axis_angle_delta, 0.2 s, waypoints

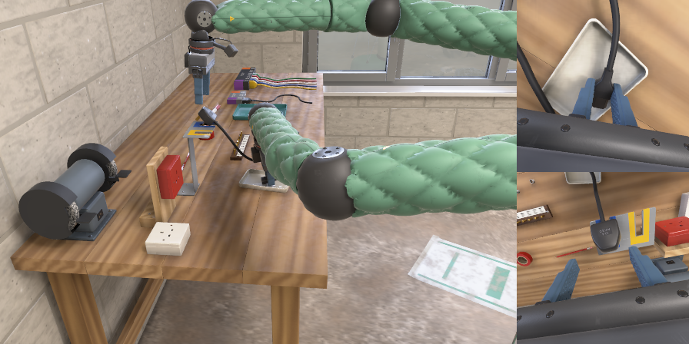R 1048 -183 283, 9 2 -100, -19 98 0, 72. L 866 -207 31, 1 -21 -98, -46 87 -19, 24. Camera 539 866 647, 28 -84 -47, -95 -30 -4

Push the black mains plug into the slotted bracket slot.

right position: -1.4 0.8 -2.5; rotation: -0.24 0.91 0.34 3.0
left position: 0.0 0.0 0.0; rotation: -0.72 0.68 -0.15 0.1; gripper: 0.0
